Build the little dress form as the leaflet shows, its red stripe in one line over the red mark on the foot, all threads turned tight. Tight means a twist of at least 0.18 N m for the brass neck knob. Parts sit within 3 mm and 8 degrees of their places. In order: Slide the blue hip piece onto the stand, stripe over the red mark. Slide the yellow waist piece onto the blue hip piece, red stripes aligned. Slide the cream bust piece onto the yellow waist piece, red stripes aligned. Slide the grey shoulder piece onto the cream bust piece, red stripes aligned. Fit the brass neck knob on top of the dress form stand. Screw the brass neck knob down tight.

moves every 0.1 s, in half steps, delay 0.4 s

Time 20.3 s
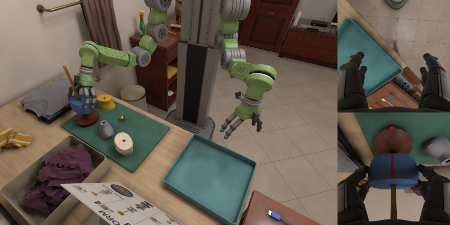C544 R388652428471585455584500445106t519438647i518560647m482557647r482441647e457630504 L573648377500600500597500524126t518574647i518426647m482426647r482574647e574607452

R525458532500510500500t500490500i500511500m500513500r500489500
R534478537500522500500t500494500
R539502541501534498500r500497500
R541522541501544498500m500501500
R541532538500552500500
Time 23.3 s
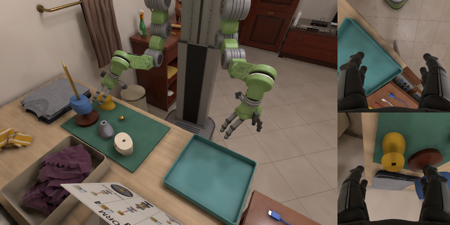C544 R408658454444582510483500401126t519426647i518574647m482574647r482426647e475636511 L573648377500600500597500524126t518574647i518426647m482426647r482574647e574607452

R500530503t500505500i500489500m500489500r500510500
R500516503t500506500i500488500m500488500r500512500
Rt500507500i500494500m500495500r500505500
Rt500508500i500495500m500495500r500504500
Rt500508500r500503500
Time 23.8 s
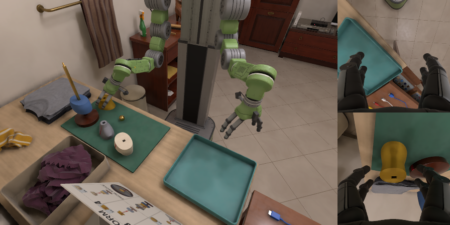C544 R408668454443582510482500402097t519442646i518555646m482555646r482444647e477639514 L573648377500600500597500524126t518574647i518426647m482426647r482574647e574607452

Rt500500501i500492500m500492500r500508500
Rt500498500i500499500m500499500r500501500
Rt500503500i500498500m500498500r500502500
Ri500495500m500495500r500505500
Rt500505500i500495500m500495500r500505500
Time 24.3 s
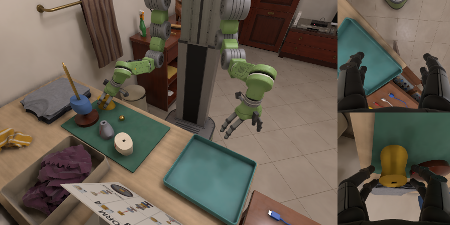C544 R408670454443582510482500402078t519452647i518546647m482546647r482453647e477639514 L573648377500600500597500524126t518574647i518426647m482426647r482574647e574607452

Rt500504500i500495500m500495500r500505500
Rt500505500i500495500m500495500r500505500
Rt500505500i500495500m500495500r500505500
Rt500505500i500495500m500495500r500505500
Rt500505500i500495500m500495500r500505500
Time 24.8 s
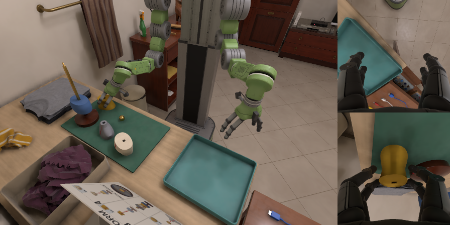C544 R408670454443582510482500402068t519455647i518540647m482540647r482460647e477639514 L573648377500600500597500524126t518574647i518426647m482426647r482574647e574607452

Rt500505500i500495500m500495500r500505500
Rt500505500i500500499m500499500r500500499
Rt500505500i500501500
Rt500503499i500494499m500494499r500506499
Rt500507498i500484497m500485497r500514498
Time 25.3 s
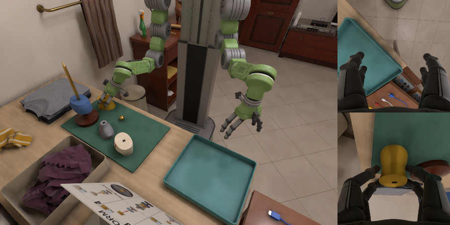C544 R408670454443582510482500402054t519463647i518533647m482533647r482465647e477639514 L573648377500600500597500524126t518574647i518426647m482426647r482574647e574607452

Rt500513496i500477494m500478494r500521495
R502496501t500514497i500478494m500478494r500522495
R502486501
R500472500
R500460500
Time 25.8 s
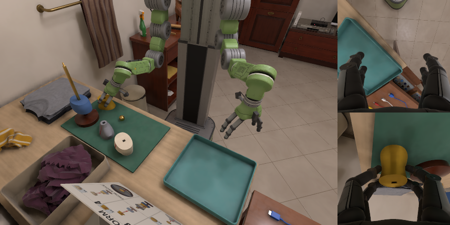C544 R408670454443582510482500402049t519467647i518532646m482532647r482466646e477639514 L573648377500600500597500524126t518574647i518426647m482426647r482574647e574607452

R500452503
R500442503
R502432501
R502426501
R500428500
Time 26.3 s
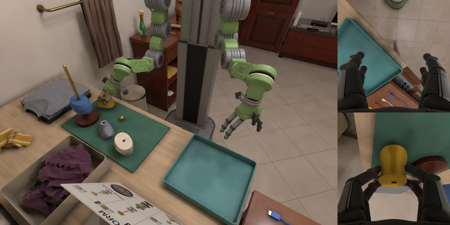C544 R408665453443582510482500402048t519467646i518531646m482531646r482467646e476638513 L573648377500600500597500524126t518574647i518426647m482426647r482574647e574607452

R499444502
R500462503
R500480503
hold
hold
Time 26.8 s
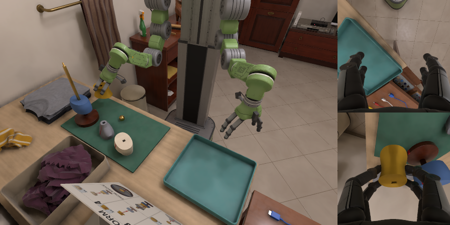C544 R408647453443582510482499402047t519467646i518531646m482531646r482467646e474633508 L573648377500600500597500524126t518574647i518426647m482426647r482574647e574607452

hold
B504505500
B511514500
B518524500
R507498492502500501500 B525533500
B531541500
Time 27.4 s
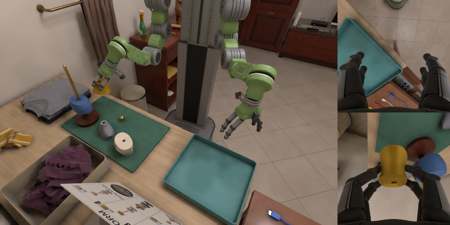C544 R408642454443582510482500402047t519467646i518531646m482531646r482467646e473630506 L573648377500600500597500524126t518574647i518426647m482426647r482574647e574607452

R505498494 B535546500
B537549500
B537550500
B536548500
B533544500
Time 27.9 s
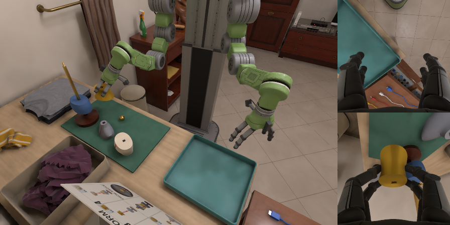C544 R416642438443582510482500402047t519467646i518531646m482531646r482467646e481630490 L581648362500600499597500524126t518574647i518426647m482426647r482574647e582608435

B529538500
B523530500
B517521500
B509511500
hold
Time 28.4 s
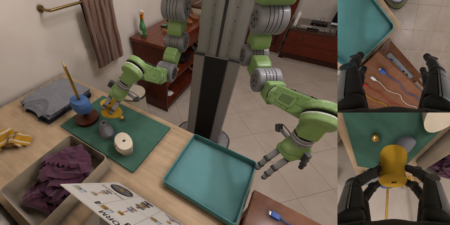C544 R432642408443582511482500402047t519467646i518531646m482531646r482467646e497630461 L597649331500600500597500524126t518574647i518426647m482426647r482574647e598607406

hold
hold
hold
hold
R495482496
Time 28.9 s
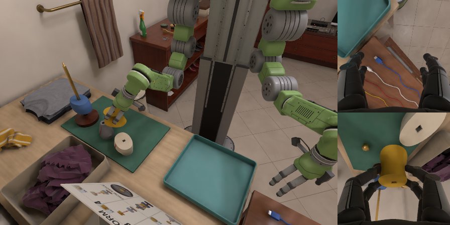C544 R437642397443582511482500402047t519467646i518531646m482531646r482467646e502630450 L602648320500600500597500524126t518574647i518426647m482426647r482574647e603607395

R484462500500500503500
R470440501
R462422502500500506500
R457412500
R455412501502502504500
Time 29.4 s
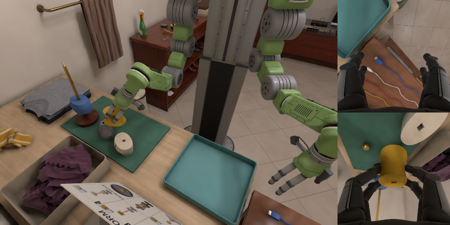C544 R437640397443582511482500402047t519467646i518531646m482531646r482467646e502630449 L602649320500600500597500524126t518574647i518426647m482426647r482574647e603607395

R454412505500504506500
R452412509500504506500
R450412515500506503500
R449414520500508503500
R445418527500510503500
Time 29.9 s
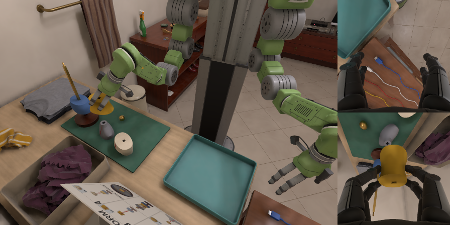C544 R426620396440579512481500402047t519467646i518531646m482531646r482467646e494619440 L602648321500600500597500524126t518574647i518426647m482426647r482574647e603607395

R444424534500512503500
R444432541500516500500
R443440551498518499500
R445452558497520497500
R447464565498522496500
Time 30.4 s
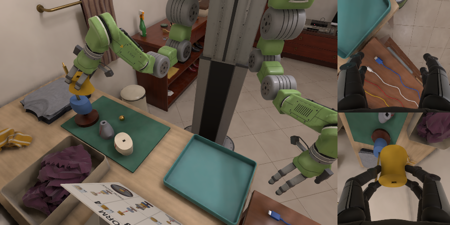C544 R412597400439578516474500403047t519467646i518531646m482531646r482467646e483602434 L602648321500600500597500524126t518574647i518426647m482426647r482574647e603607395

R453474567498522496500
R461486564495522496500
R474494549497516497500
R485498532498510499500
R495498515498506499500
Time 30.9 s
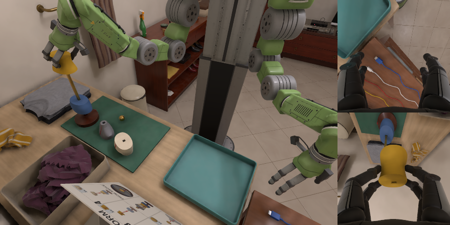C544 R396583414445580526457501410047t519467646i518531646m482531646r482467646e471586435 L602648321500600500597500524126t518574647i518426647m482426647r482574647e603607395

hold
Re525470514
R503498503
hold
R501502508
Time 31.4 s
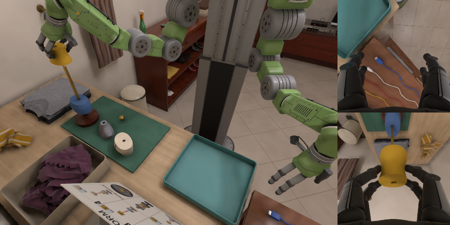C544 R388581425452582532445500416047t519467646i518531646m482531646r482467646e466581439 L602648321500600500597500524126t518574647i518426647m482426647r482574647e603607395

R498508511497502500500
R498516511e499508507
R499520507498500499500e503510505
R502522504e505512504
R503522500e504514501
